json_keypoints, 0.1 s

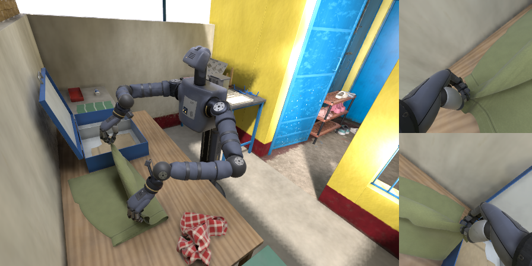R 581 -48 217, 0 -1 -100, 100 -8 0, 0, tips 16 44 123, 20 59 126, 3 58 126, -12 51 122, -27 53 109. L 622 342 93, 0 0 -100, -100 8 0, 0, tips 15 -45 121, 19 -58 126, 5 -54 124, -12 -51 122, -28 -53 109. Base. Camera 791 863 806, -57 -64 -52, -77 63 7
{"right": {"points": [580.6, -46.8, 336.7, 570.7, -47.0, 216.7, 590.6, -48.5, 216.8], "thumb": [16.3, 43.5, 122.7], "index": [19.6, 58.5, 126.0], "middle": [3.0, 58.5, 125.7], "ring": [-12.4, 50.8, 122.1], "little": [-27.5, 52.9, 109.3]}, "left": {"points": [622.2, 342.2, 212.6, 611.8, 342.6, 92.6, 631.7, 341.1, 92.5], "thumb": [15.5, -45.5, 121.5], "index": [19.2, -58.2, 125.7], "middle": [4.7, -54.3, 124.2], "ring": [-12.3, -51.1, 122.0], "little": [-27.5, -52.8, 109.2]}, "base": [0.0, 0.0, 0.000]}

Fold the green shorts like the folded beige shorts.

{"right": {"points": [570.6, -68.1, 336.9, 560.1, -67.6, 217.0, 580.0, -69.8, 216.9], "thumb": [19.3, 68.9, 109.4], "index": [19.6, 39.5, 117.8], "middle": [4.4, 48.4, 121.0], "ring": [-12.4, 50.7, 122.0], "little": [-27.4, 53.4, 109.3]}, "left": {"points": [624.7, 319.6, 212.1, 614.3, 320.4, 92.1, 634.2, 318.1, 92.1], "thumb": [19.3, -68.5, 109.3], "index": [19.5, -39.0, 117.7], "middle": [4.7, -48.0, 121.2], "ring": [-12.2, -51.3, 122.0], "little": [-27.4, -53.2, 109.2]}, "base": [7.8, 0.1, 0.035]}
